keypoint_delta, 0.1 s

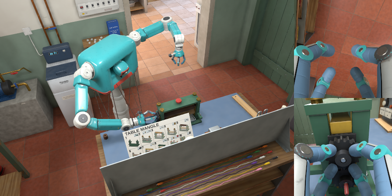R -40 1147 1056, 96 2 28, 17 76 -63, 28, tips 0 -21 122, 20 0 122, 0 21 122, -20 0 122. L 173 1030 1526, 0 100 0, -98 0 18, 35, tips 0 24 123, 24 0 123, 0 -25 123, -24 0 123. Base. Camera 1292, -6 67 74, 100 8 0

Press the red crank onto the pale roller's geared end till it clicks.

R500500500499495504502505495t500497500i504500501m500504501r496500501 L500500500496500500505500499t500499500i500500500m500500500r500500500 B500500500
